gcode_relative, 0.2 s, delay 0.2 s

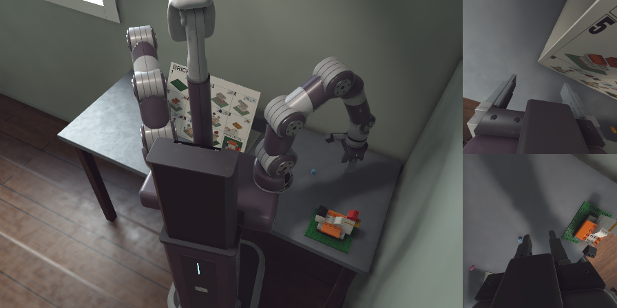R 249 -436 159, -1 0 -100, -94 -34 1, 37. L 393 359 100, 0 0 -100, 0 -100 0, 94. Base. Camera -732 -236 1252, 64 15 -75, 23 -97 0

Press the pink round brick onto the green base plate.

T1 G91 G1 X39.8 Y25.5 Z-7.2 A-0.1 B-0.1 C8.3 S37.4
